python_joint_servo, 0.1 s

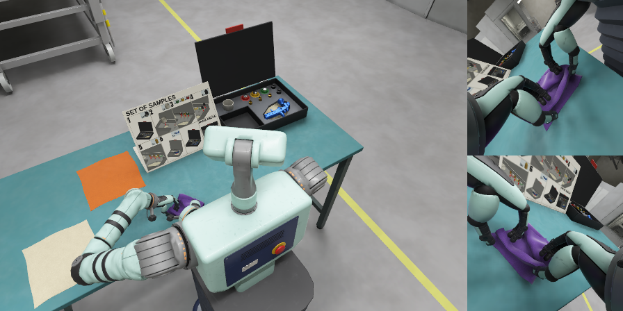R joints 21 -5 -64 101 33 -154 170, 318 47 34, 21 12 -97, 71 -70 7, 23, tips 12 22 104, 18 57 106, 4 57 106. L joints 33 49 -50 105 98 -62 -13, 373 109 28, -13 -11 -99, -26 96 -7, 23, tips 12 -21 104, 18 -57 105, 3 -57 105. Torso joints 320. Base. Camera -369 263 1180, 57 -34 -75, -52 -85 0
right.servo_j([0.365, -0.088, -1.121, 1.759, 0.577, -2.689, 2.966])
right.gripper.move(0.023)
right.move_thumb(0.012, 0.022, 0.104)
right.move_index(0.018, 0.057, 0.106)
right.move_middle(0.004, 0.057, 0.106)
left.servo_j([0.584, 0.847, -0.874, 1.831, 1.708, -1.079, -0.228])
left.gripper.move(0.023)
left.move_thumb(0.012, -0.021, 0.104)
left.move_index(0.018, -0.057, 0.105)
left.move_middle(0.003, -0.057, 0.105)
torso.move(0.320)
base.move(0.000, 0.000, 0.000)

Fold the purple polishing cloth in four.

right.servo_j([0.376, -0.084, -1.122, 1.771, 0.625, -2.733, 3.004])
right.gripper.move(0.026)
right.move_thumb(0.012, 0.020, 0.105)
right.move_index(0.018, 0.059, 0.106)
right.move_middle(0.004, 0.058, 0.106)
left.servo_j([0.581, 0.858, -0.871, 1.844, 1.712, -1.080, -0.224])
left.gripper.move(0.027)
left.move_thumb(0.012, -0.019, 0.104)
left.move_index(0.018, -0.059, 0.105)
left.move_middle(0.003, -0.059, 0.105)
